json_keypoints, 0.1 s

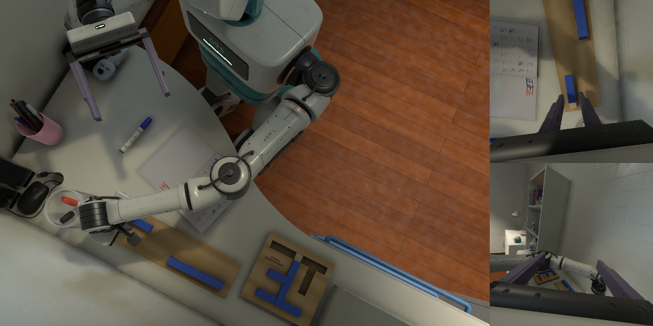R 396 22 433, 39 92 -9, 92 -39 7, 128. L 618 102 59, 0 0 -100, 96 27 0, 36. Base. Camera 429 350 1104, -14 -12 -98, -69 72 1
{"right": {"points": [348.4, -87.4, 443.5, 327.6, 51.1, 428.1, 463.6, -6.3, 438.0]}, "left": {"points": [618.9, 101.5, 179.0, 645.1, 109.3, 58.9, 591.6, 94.2, 59.1]}, "base": [0.0, 0.0, 0.000]}

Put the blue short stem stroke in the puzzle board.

{"left": {"points": [618.1, 100.8, 173.0, 644.4, 108.6, 52.9, 590.9, 93.5, 53.1]}, "base": [-0.3, 0.0, 0.000]}
